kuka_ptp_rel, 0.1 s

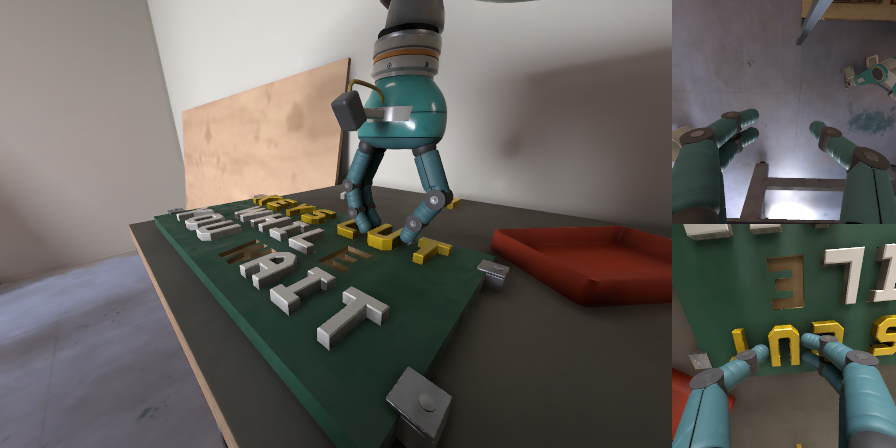R joints 112 31 -71 98 88 -92 27, 440 57 39, 2 1 -100, 44 90 2, 36, tips 0 -26 145, 12 27 147, -12 28 146. L joints 80 142 -76 98 -58 78 -139, 251 636 153, 0 0 -100, -43 -90 0, 56, tips 0 37 145, 12 -35 147, -12 -36 146. Torso joints 386. Base. Camera 183 31 131, 88 32 -34, 34 -94 0

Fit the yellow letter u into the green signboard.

R: PTP_REL {A1 0.22, A2 0.05, A3 0.22, A4 -0.02, A5 0.25, A6 -0.24, A7 0.00}
R: GRIP(38.6)
L: GRIP(55.9)
